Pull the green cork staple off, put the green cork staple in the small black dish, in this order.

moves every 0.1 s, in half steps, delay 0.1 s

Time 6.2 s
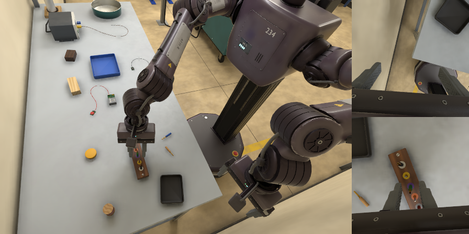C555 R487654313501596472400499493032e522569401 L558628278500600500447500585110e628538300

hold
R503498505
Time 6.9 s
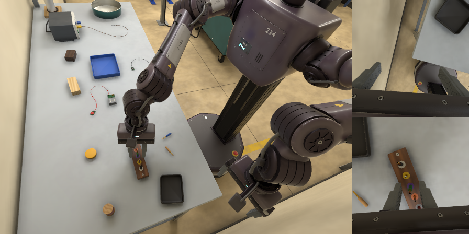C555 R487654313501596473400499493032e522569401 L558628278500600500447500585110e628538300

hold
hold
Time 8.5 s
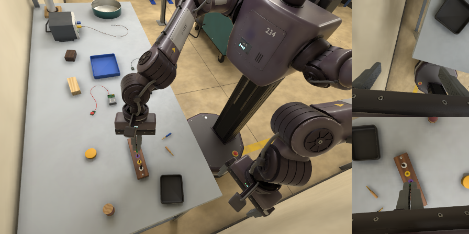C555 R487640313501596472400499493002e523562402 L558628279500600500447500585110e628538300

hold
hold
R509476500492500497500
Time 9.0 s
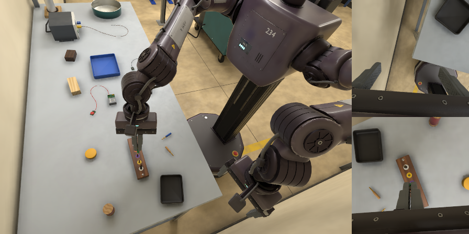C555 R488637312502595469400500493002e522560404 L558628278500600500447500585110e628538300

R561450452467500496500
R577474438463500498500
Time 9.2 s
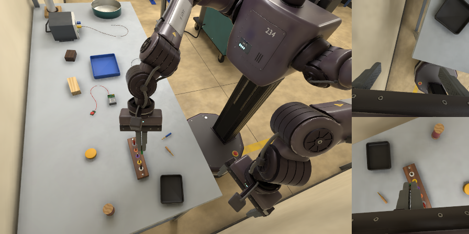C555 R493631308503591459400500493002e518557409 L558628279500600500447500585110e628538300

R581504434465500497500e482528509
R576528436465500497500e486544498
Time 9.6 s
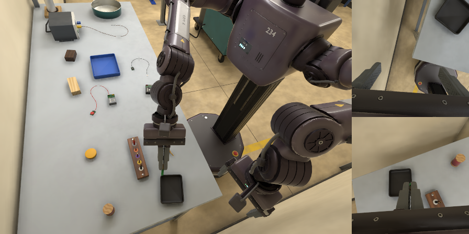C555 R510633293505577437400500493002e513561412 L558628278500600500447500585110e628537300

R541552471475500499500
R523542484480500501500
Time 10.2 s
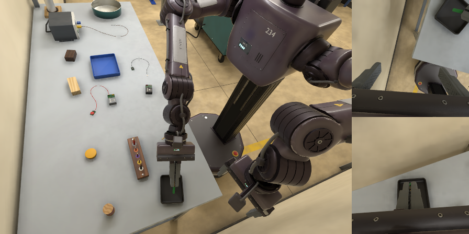C555 R518645286506564424400500493002e511575412 L558628278500600500447500585110e628538300

hold
R500498504
hold
R499498503
hold
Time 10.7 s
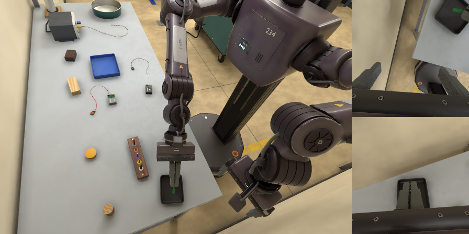C555 R518645286506564424400500493002e511575412 L558628278500600500447500585110e628538300

hold
hold
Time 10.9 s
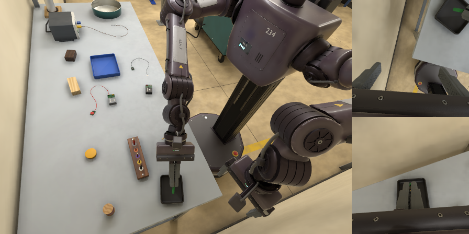C555 R518645286506564424400500493002e511575411 L558628278500600500447500585110e628538300

R500510500
R499522498
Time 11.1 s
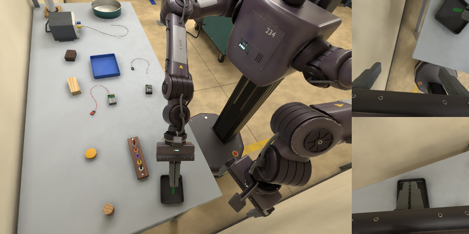C555 R518645286506564424400500493002e511575411 L558628278500600500447500585110e628538300

R502528499
R503524501
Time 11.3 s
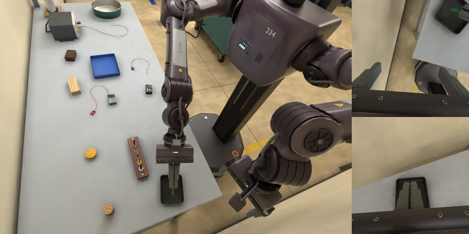C555 R518649285506564424400500493002e512577411 L558628278500600500447500585110e628538300

R502516504
R500510504
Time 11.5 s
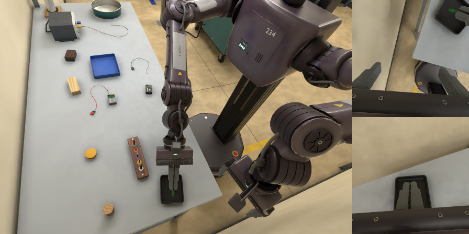C555 R518651285506564424400500493002e512579410 L558628278500600500447500585110e628538300

hold
hold
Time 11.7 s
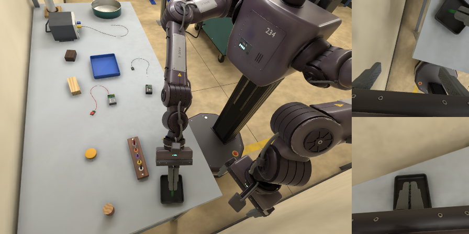C555 R518652285506564424400500493002e513580410 L558628278500600500447500585110e628538300

hold
R501498502500500500517
hold
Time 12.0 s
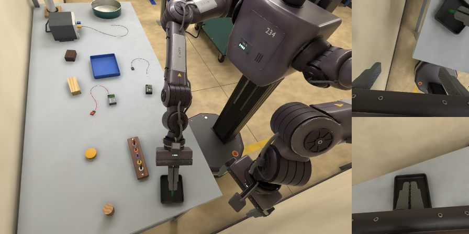C555 R518652285506564424400500493002e513580410 L558628278500600500447500585110e628538300

hold
hold
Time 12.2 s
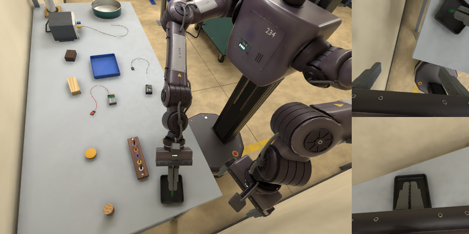C555 R518652285506564424400500493002e513580410 L558628278500600500447500585110e628538300

hold
hold
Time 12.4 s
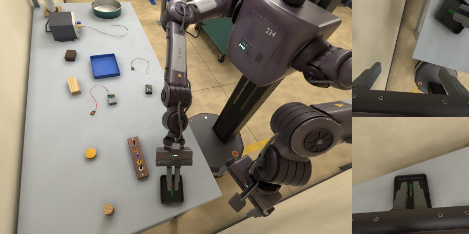C555 R518652285506564424400500493017e513580410 L558628278500600500447500585110e628538300

hold
hold
R500488504
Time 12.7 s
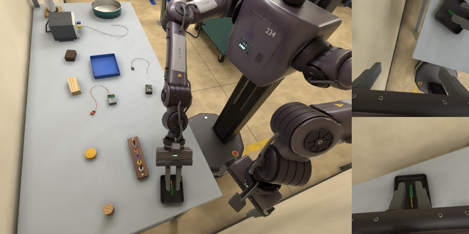C555 R518652285506564424400500493019e513580410 L558628278500600500447500585110e628538300

R501470506e498480501
R499442516e491460513
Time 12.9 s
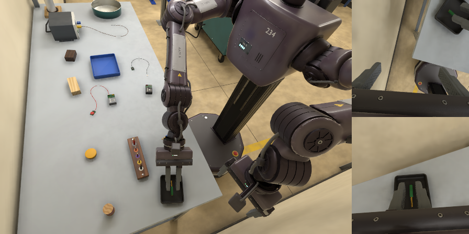C555 R518652285506564424400500493019e512580410 L558628278500600500447500585110e628538300

R499416530e481450529
R500414536e480450536
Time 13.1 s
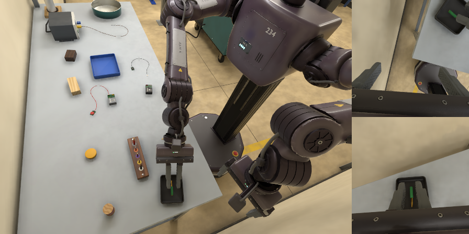C555 R518646286505564424400500493019e511575412 L558628278500600500447500585110e628537300

R499430534e485460529
R501458524e492476520
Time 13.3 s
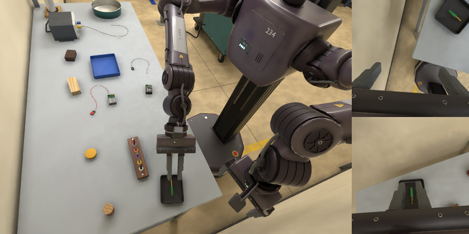C555 R517636290505564423400500493019e509569416 L558628279500600500447500585110e628538300

R501482511
R502498504
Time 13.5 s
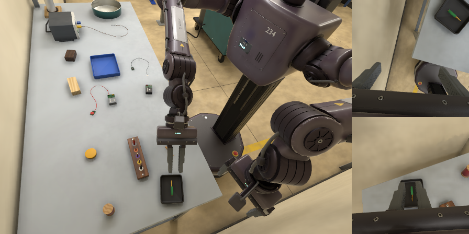C555 R517631293505564423400500493019e507565419 L558628279500600500447500585110e628537300

hold
hold
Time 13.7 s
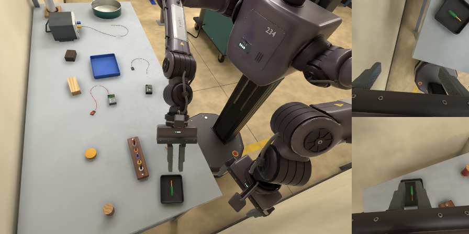C555 R517631293505564424400500493019e507565419 L558628278500600500447500585110e628537300

hold
hold
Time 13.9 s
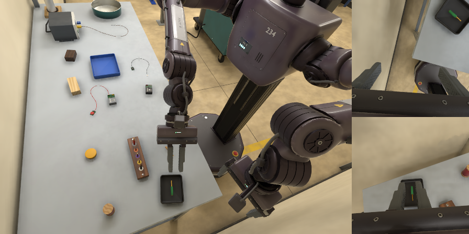C555 R517631293506564424400500493019e507565419 L558628278500600500447500585110e628537300

hold
hold
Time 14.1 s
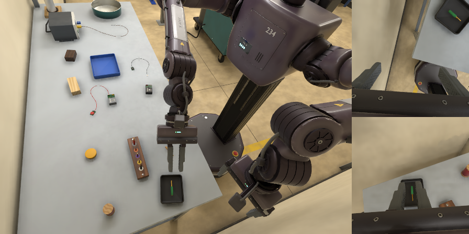C555 R517631293506564424400500493019e507565419 L558628279500600500447500585110e628537300

hold
hold
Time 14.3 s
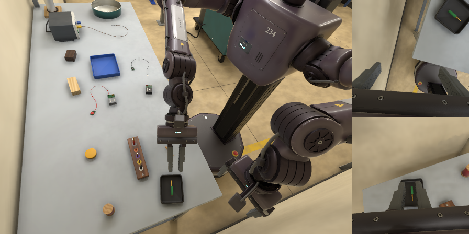C555 R517631293506564424400500493019e507565419 L558628278500600500447500585110e628537300

hold
hold
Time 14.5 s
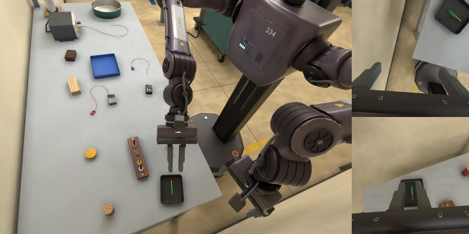C555 R517631293506564424400500493019e507565419 L558628278500600500447500585110e628537300

hold
hold
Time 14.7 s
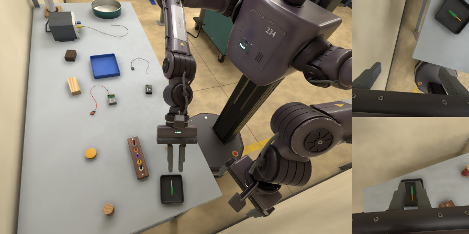C555 R517631293506564424400500493019e507565419 L558628278500600500447500585110e628537300

done
